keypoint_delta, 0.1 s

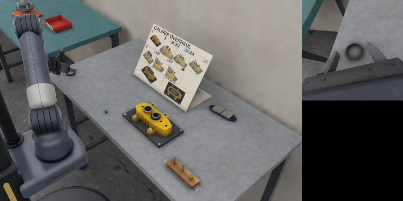R -461 1001 1463, 32 65 69, 91 1 -42, 73. Base. Camera 1043, 0 64 76, 100 0 0

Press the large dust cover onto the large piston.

R503510507 B500500500
